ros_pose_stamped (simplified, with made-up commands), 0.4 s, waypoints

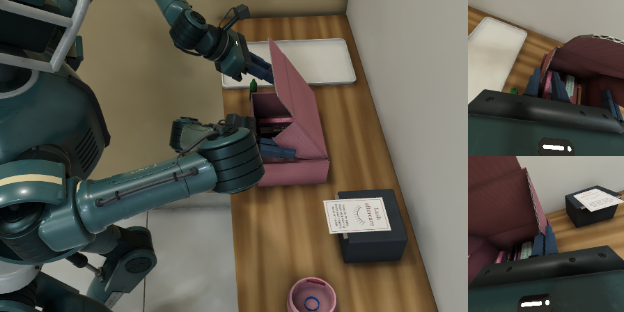R 510 -25 96, 96 -19 -22, -21 -98 -4, 2. L 513 164 140, 79 -8 -60, -5 -100 6, 24. Base. Camera 239 -797 1007, 13 65 -75, 98 -20 0
right_pose: {position: {x: 0.5097, y: -0.0253, z: 0.0961}, orientation: {x: 0.776, y: -0.094, z: 0.622, w: 0.049}}
right_gripper: {position: 0.0015}
left_pose: {position: {x: 0.5129, y: 0.1645, z: 0.1401}, orientation: {x: 0.896, y: -0.009, z: 0.443, w: 0.039}}
left_gripper: {position: 0.0237}
base: {forward: 0.0000, left: 0.0000, turn_left: 0.000}

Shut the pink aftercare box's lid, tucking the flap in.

right_pose: {position: {x: 0.5100, y: -0.0250, z: 0.0957}, orientation: {x: 0.779, y: -0.097, z: 0.617, w: 0.055}}
right_gripper: {position: 0.0031}
left_pose: {position: {x: 0.4916, y: 0.1886, z: 0.1795}, orientation: {x: 0.898, y: -0.081, z: 0.428, w: 0.059}}
left_gripper: {position: 0.0300}
